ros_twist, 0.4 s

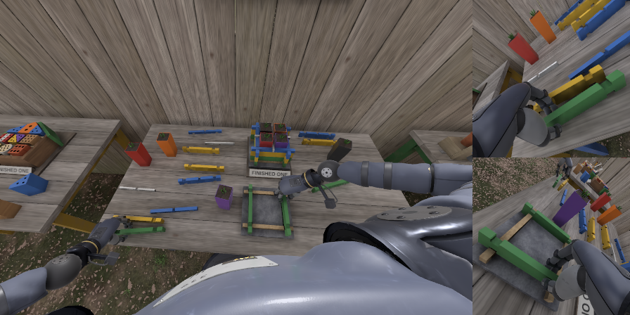R 305 -278 58, -3 1 -100, 28 96 0, 9, tips 16 34 124, 23 58 125, 6 58 125, -10 43 56, -22 42 51. L 349 365 32, 10 -2 -99, -97 20 -10, 22, tips 15 -28 124, 24 -65 125, 7 -65 126, -10 -40 66, -21 -39 59. Base. Camera 120 -19 700, 56 -15 -82, -26 -97 0

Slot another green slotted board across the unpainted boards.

right_twist: {linear: {x: 0.000, y: -0.002, z: -0.009}, angular: {x: 0.02, y: -0.03, z: -0.04}}
right_gripper: {position: 0.000}
right_thumb: {thumb_x: 0.000, thumb_y: 0.000, thumb_z: 0.000}
right_index: {index_x: 0.000, index_y: 0.000, index_z: 0.000}
right_middle: {middle_x: 0.000, middle_y: 0.000, middle_z: 0.000}
right_ring: {ring_x: 0.000, ring_y: 0.000, ring_z: 0.000}
right_little: {little_x: 0.000, little_y: 0.000, little_z: 0.000}
left_twist: {linear: {x: 0.000, y: 0.000, z: 0.000}, angular: {x: 0.00, y: 0.00, z: 0.00}}
left_gripper: {position: 0.023}
left_thumb: {thumb_x: 0.000, thumb_y: 0.000, thumb_z: 0.000}
left_index: {index_x: 0.000, index_y: 0.000, index_z: 0.000}
left_middle: {middle_x: 0.000, middle_y: 0.000, middle_z: 0.000}
left_ring: {ring_x: 0.000, ring_y: 0.000, ring_z: 0.000}
left_little: {little_x: 0.000, little_y: 0.000, little_z: 0.000}
cmd_vel: {linear: {x: 0.000, y: 0.000}, angular: {z: 0.000}}
